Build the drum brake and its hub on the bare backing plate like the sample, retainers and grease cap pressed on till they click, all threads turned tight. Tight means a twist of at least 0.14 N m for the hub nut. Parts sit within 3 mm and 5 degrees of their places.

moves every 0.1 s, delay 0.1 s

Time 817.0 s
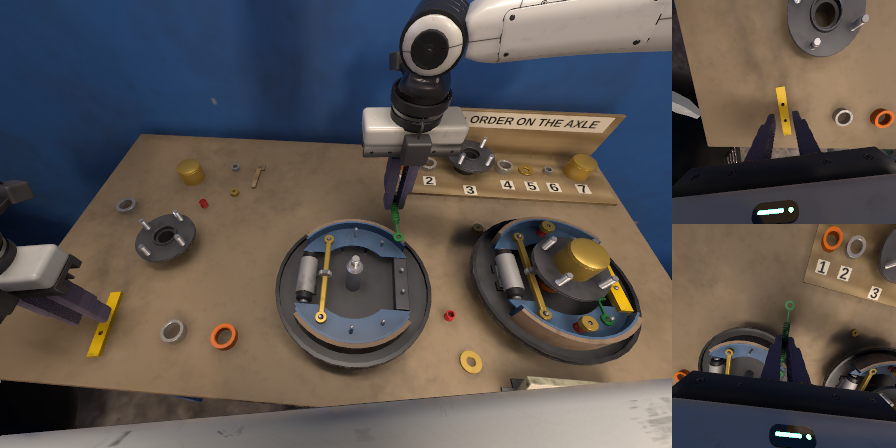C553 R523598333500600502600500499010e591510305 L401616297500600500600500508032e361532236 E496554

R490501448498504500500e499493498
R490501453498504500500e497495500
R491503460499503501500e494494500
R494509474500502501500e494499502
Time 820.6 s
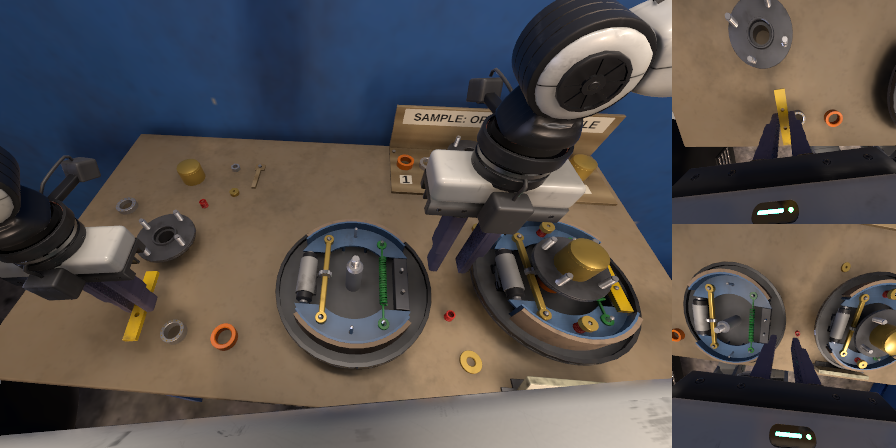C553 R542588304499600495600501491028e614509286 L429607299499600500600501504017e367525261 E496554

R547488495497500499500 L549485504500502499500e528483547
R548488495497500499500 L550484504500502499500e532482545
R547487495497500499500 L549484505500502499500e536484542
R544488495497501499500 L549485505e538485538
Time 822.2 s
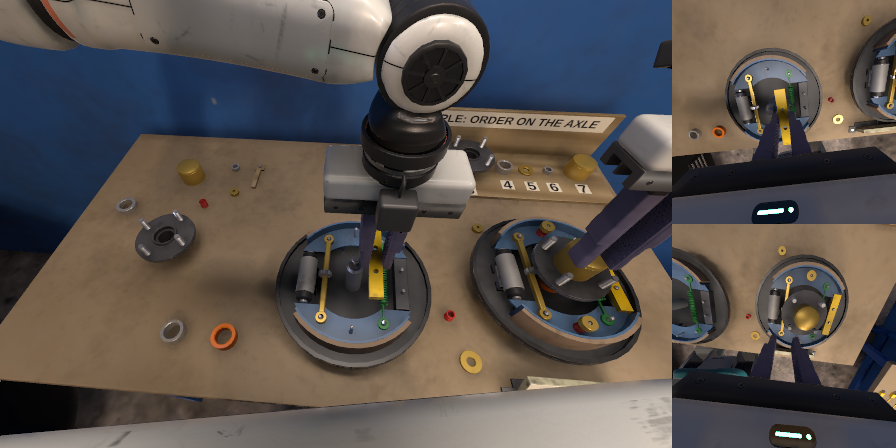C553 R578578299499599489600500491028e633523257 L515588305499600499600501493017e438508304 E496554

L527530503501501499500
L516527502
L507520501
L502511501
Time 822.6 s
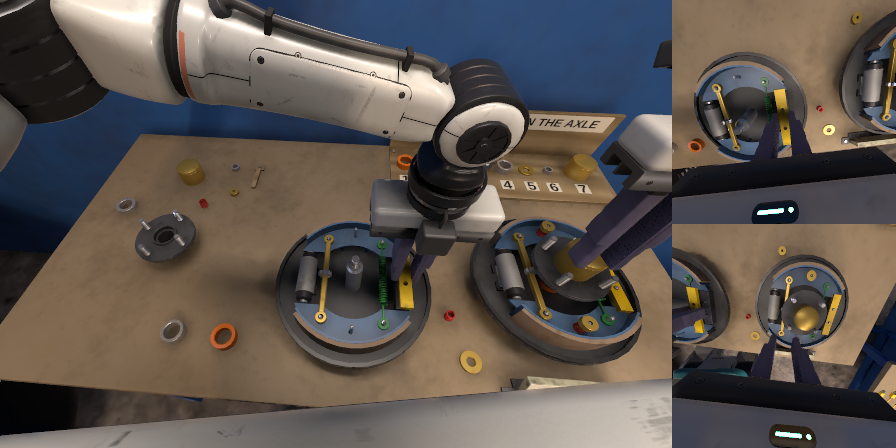C553 R578578299499599488600500491028e633523257 L525600306500600500600500491017e451516305 E496554

hold
hold
hold
L500501500
L499504500
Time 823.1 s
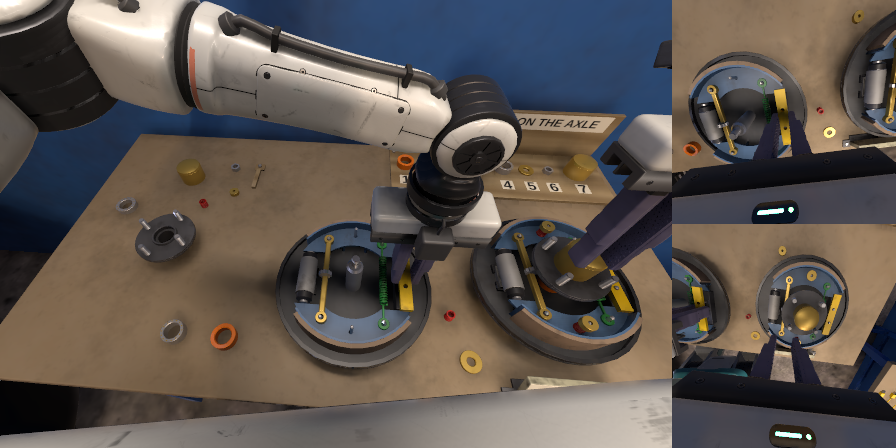C553 R578578299499599488600500491028e633523257 L525602306500600500600500491017e452518306 E496554

L499507500
L500508500e503501500
L500508500
L500507500
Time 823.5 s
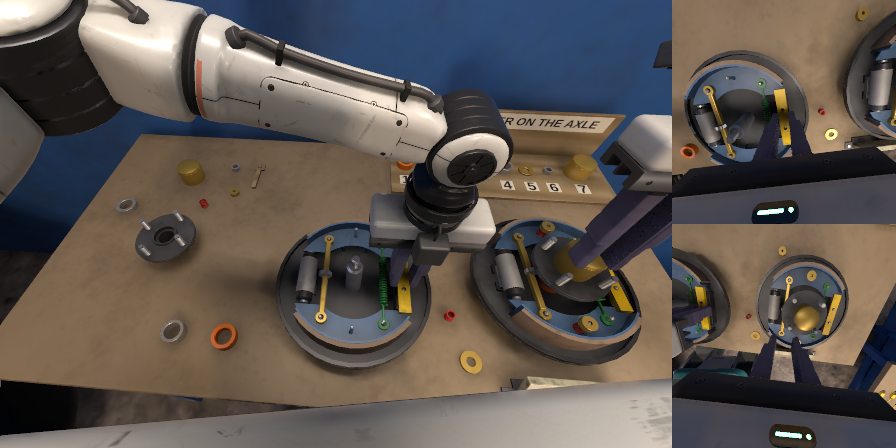C553 R578579299499599489600500491028e633523257 L525606306500600500600500491017e452519306 E496554

L500505500
hold
hold
L500500500500500501510
L500500500500500501508
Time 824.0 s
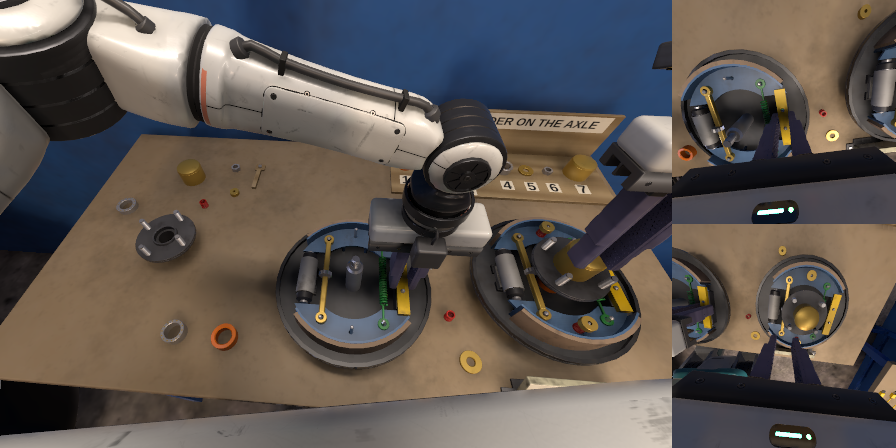C553 R578579299499599488600500491028e633523257 L525607306500600500600500491017e453520306 E496554

L500501500500500500500
hold
hold
hold
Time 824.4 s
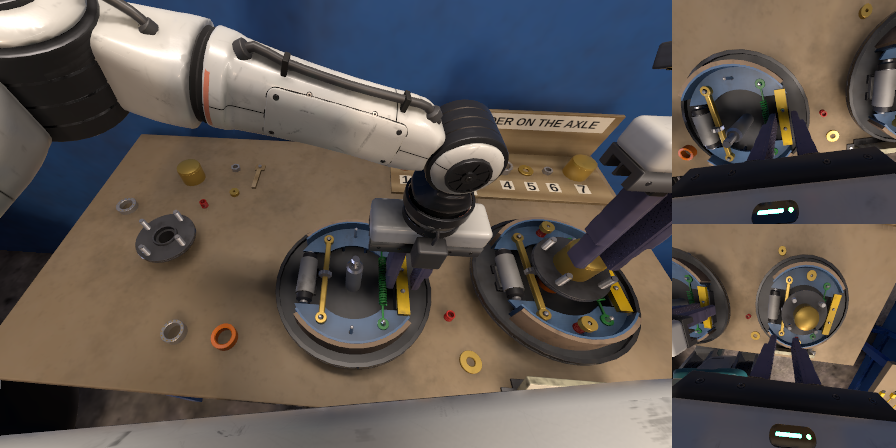C553 R578579299499599488600500491028e633523257 L525607306500600500600500491026e453520306 E496554

hold
hold
R491506500 L499488500
R482513499 L498476501500500500503
R474519498 L492466505
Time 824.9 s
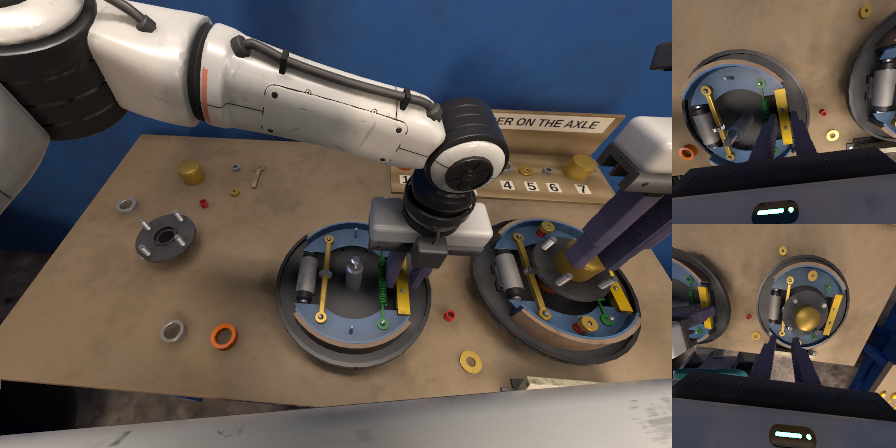C553 R576580299499599488600500491028e633523258 L525605306500600500600500492025e452519306 E496554

R467523498 L484461509
R463525498e485486530 L475463513e474480497
R463527497e481487533 L468471517e468484497
R467532498e480494533 L462487521e464494498
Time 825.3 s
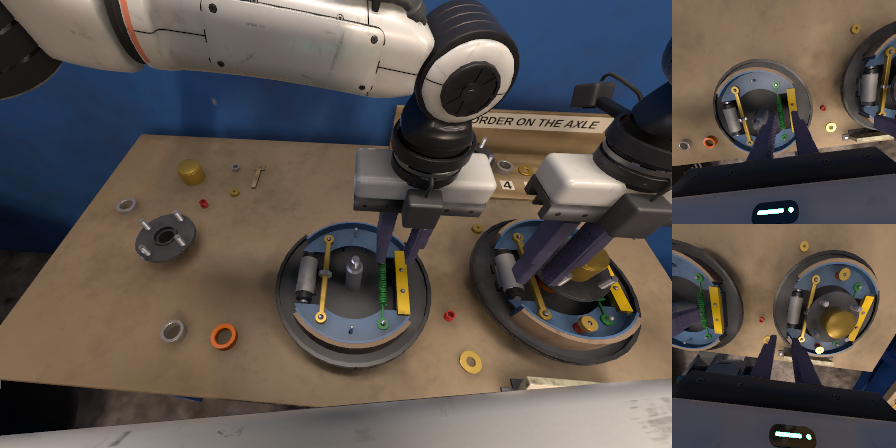C553 R562589299500599488600499491028e628518270 L518589310500600500600500492028e444511305 E496554

R472537498e481501531 L458502524
R479537499e485507525 L457511524
R486535499500500501500e487509520 L457514523
R492528500 L457514523
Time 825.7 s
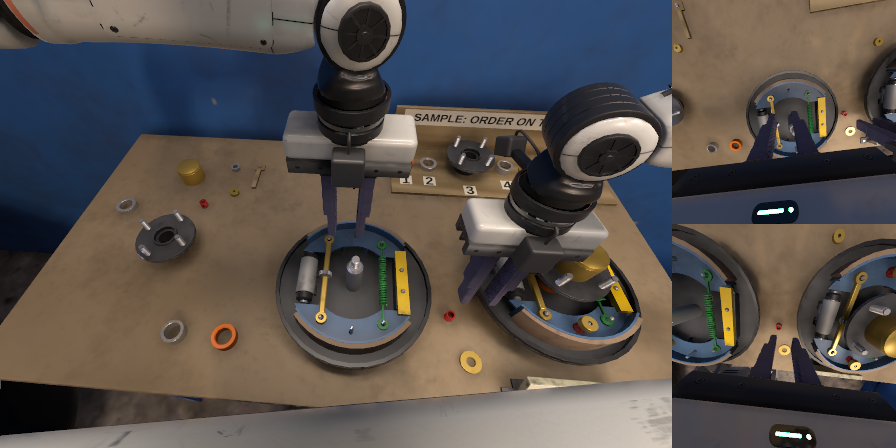C553 R549607298500599488600499491028e618518286 L498589321500600500600500491028e423512304 E496554

R496519500 L457514524
R498510500 L457514524
R500503500 L457513524
L457513523
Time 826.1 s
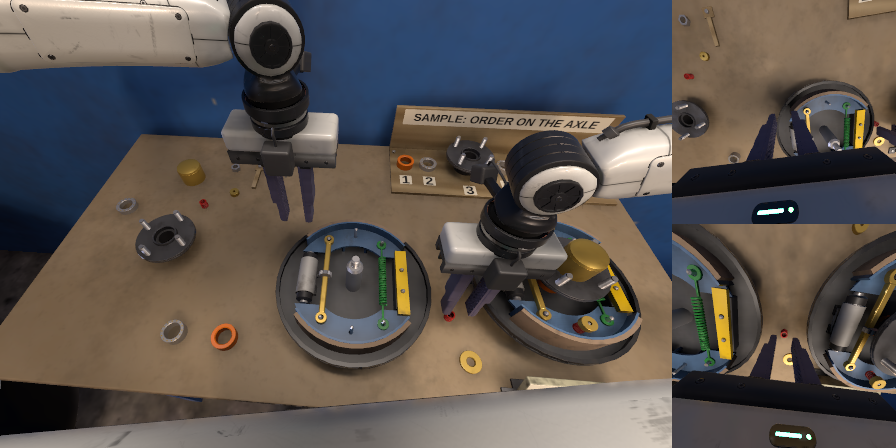C553 R548614298499599488600500491028e616521288 L479595332500600500600500491028e409517301 E496554

L457514523e478508491
L457514524e480508491
L457513524e483508492
L457513523e485509493
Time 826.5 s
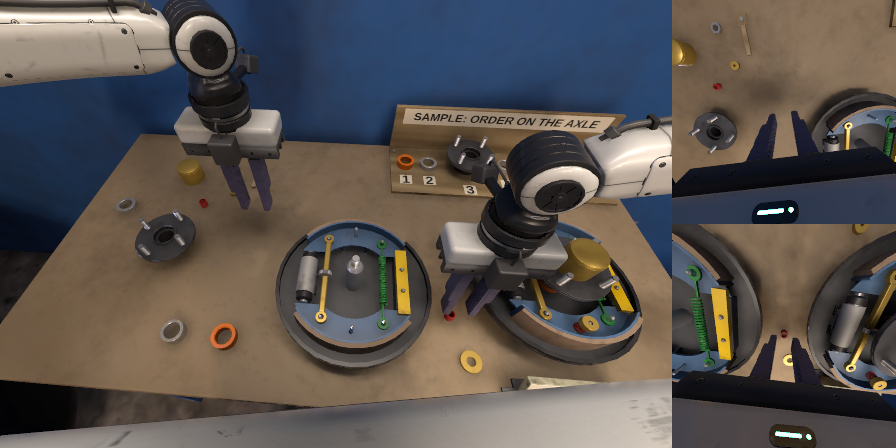C553 R548614298499599488600500491028e616521288 L460601343500600500600500491028e400521297 E496554

L457514523e487511494
L458514524e491510496
L458514524e494509497
L460512522e496508498
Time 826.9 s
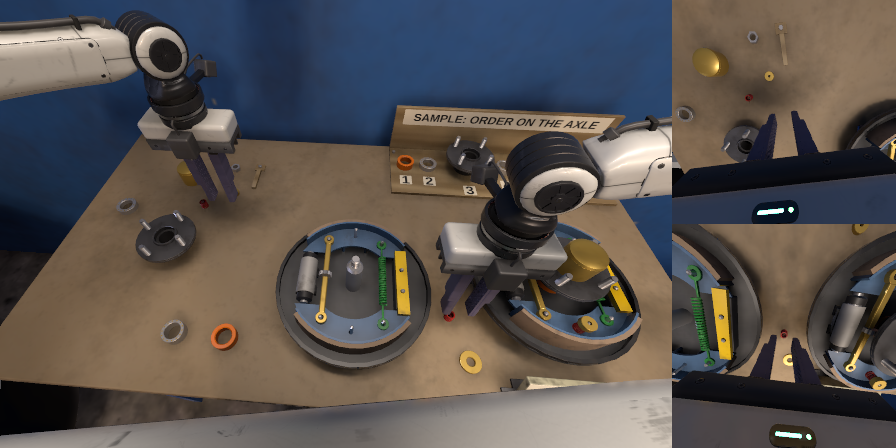C553 R548614298499599488600500491028e616521288 L441607354500600500600500491028e396526295 E496554

L465511519
L475512514
L486513508
L495508503
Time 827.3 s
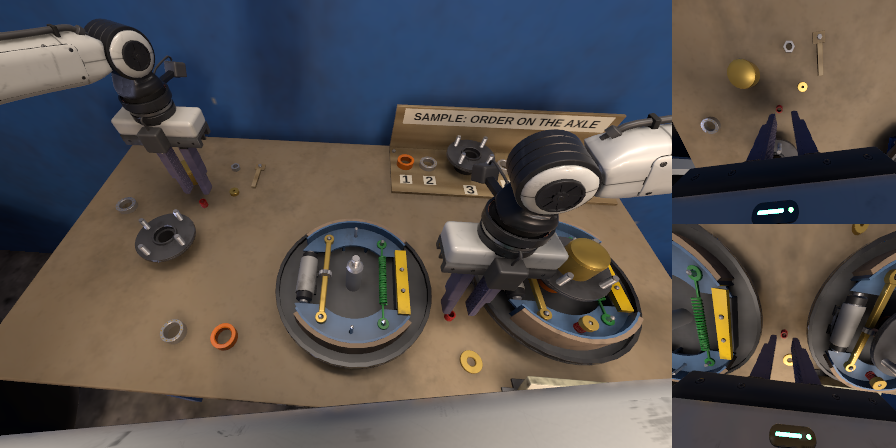C553 R548614298499599488600500491028e617520288 L427613361500600499600500491028e396529295 E496554

hold
L500500500
L500500500500501500500
hold
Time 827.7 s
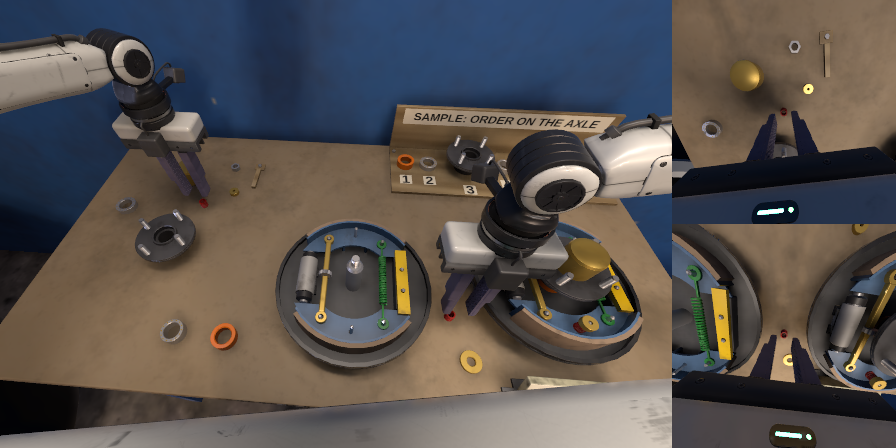C553 R548614298499599488600500491028e616521288 L426614362500600500600500491028e395530295 E496554

L500500500500500500500
R500502500
R500511500
R500520501
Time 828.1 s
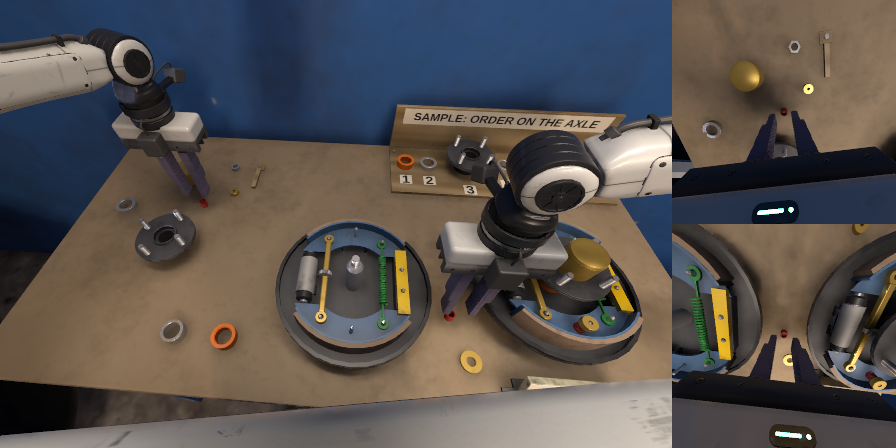C553 R548615298499599488600500491028e616521289 L426614362500600500600500491028e395530295 E496554

R500523501
R499520500
R500511500
R500503500
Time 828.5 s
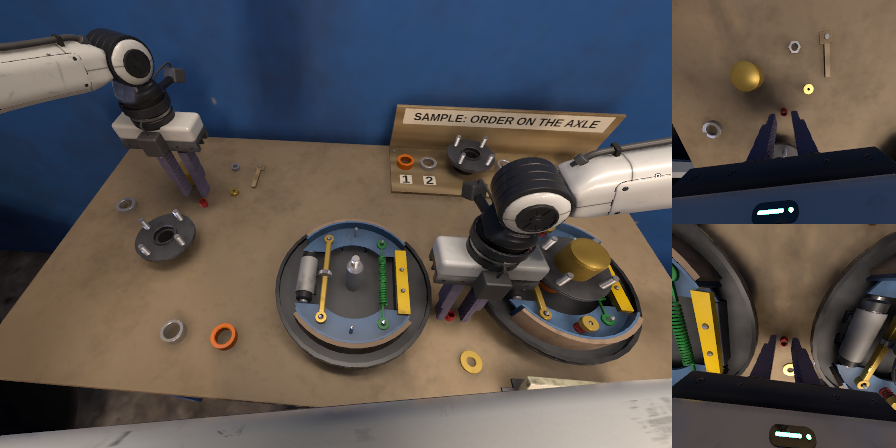C553 R547623298499599488600500491028e615525291 L426614362500600500600500491028e395530295 E496554

hold
R500500500500500500472
hold
hold
hold
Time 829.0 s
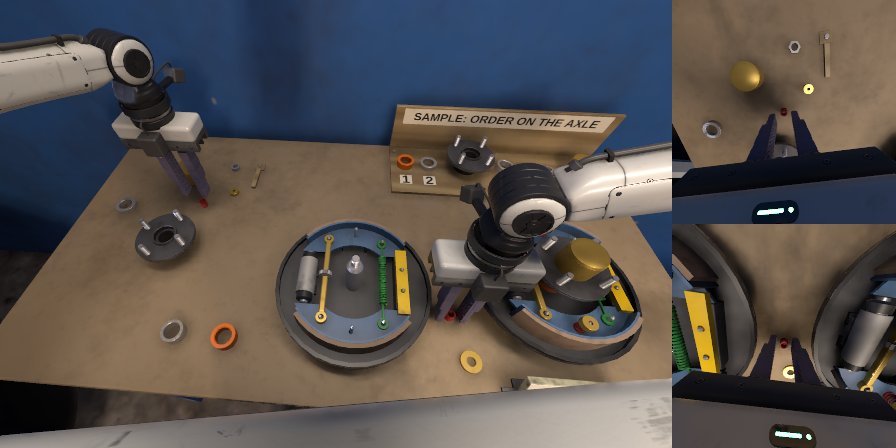C553 R548624298499599488600500491019e615525291 L426614362500600500600500491028e395530295 E496554

hold
hold
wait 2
R499489500e502491498
R497477499
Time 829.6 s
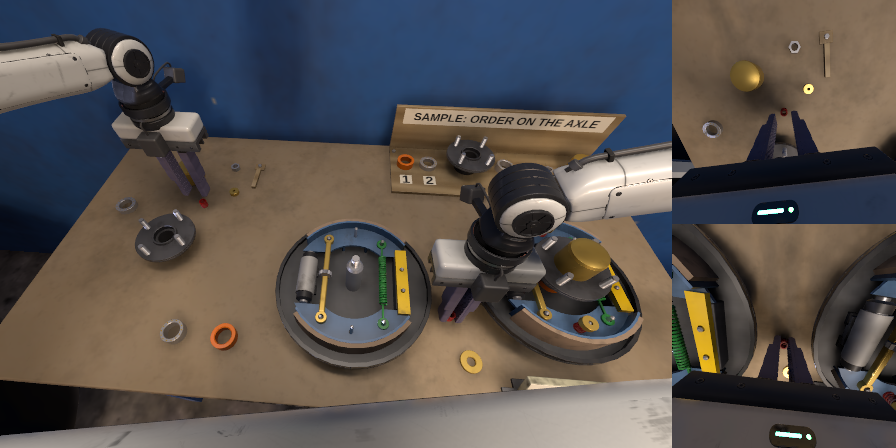C553 R547622298499599488600500491014e615524291 L426614362500600500600500491028e395530295 E496554

R492467498
R486462496
R476463494
R468467491e474477517
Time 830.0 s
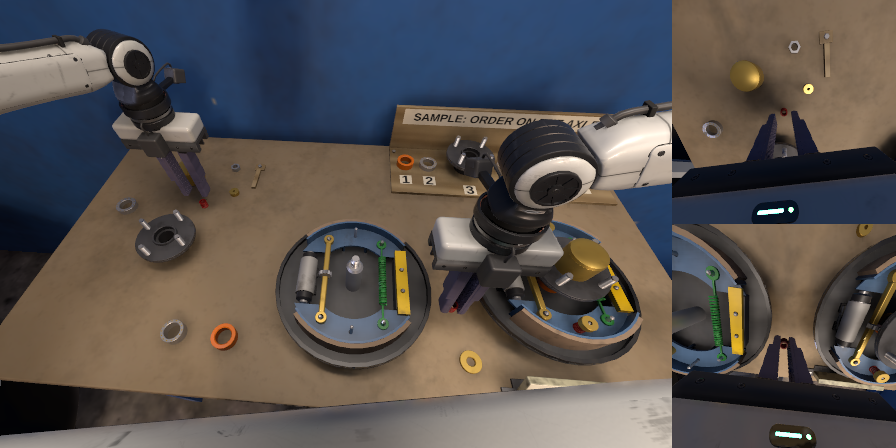C553 R541607296499599488600500491014e612517292 L426614362500600500600500491028e395530295 E496554

R462472490 L500500500
R458479489
R455487488
R454494488
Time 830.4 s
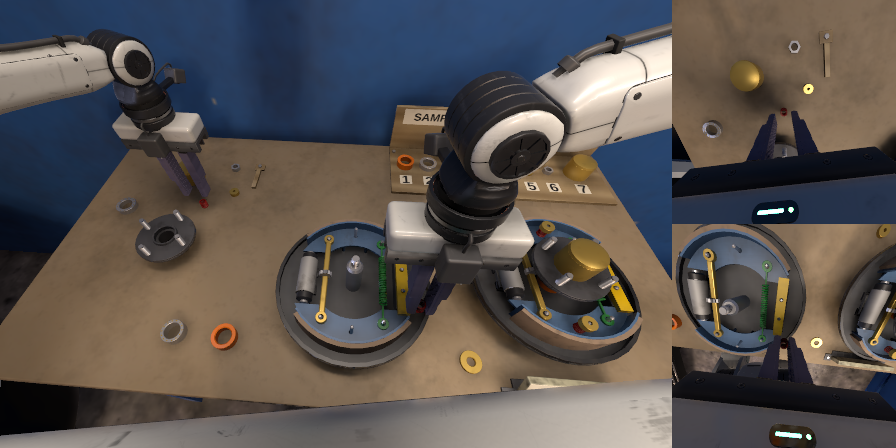C553 R523597292500599488600499491014e595509302 L426614362500600500600500491028e396530295 E496554

R456497489e455492517
R460498490e459493512
R472503493
R484508497
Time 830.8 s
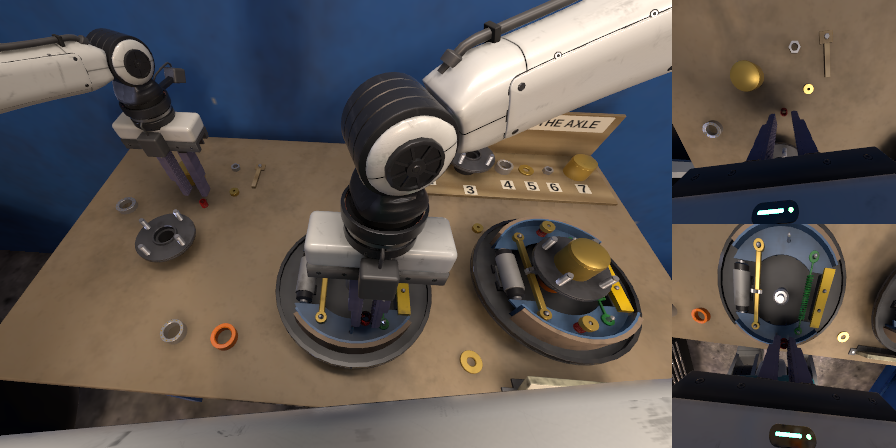C553 R506596287500599488600499491014e576506309 L427614362500600500600500491028e396530295 E496554

R494506499
R499502500
hold
hold
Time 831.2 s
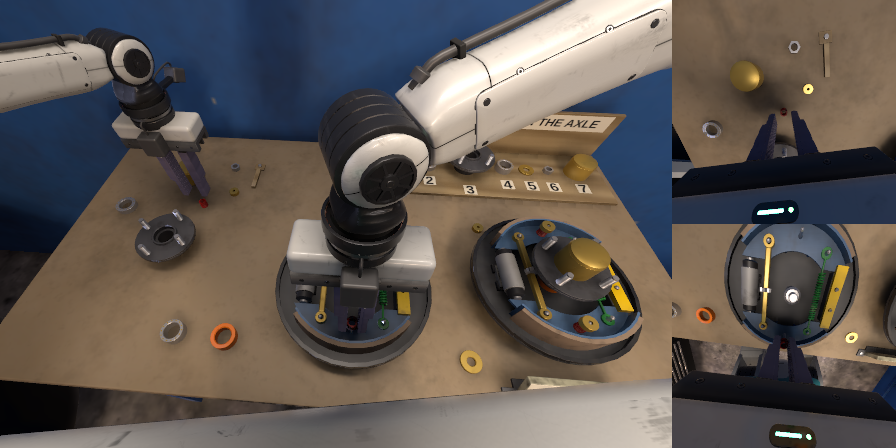C553 R504598287499599488600500491014e575507309 L427614362500600500600500491028e395530295 E496554

R500502500 L499511500
R500504500 L499521500
R500507500 L500523500
R500508500 L500520500
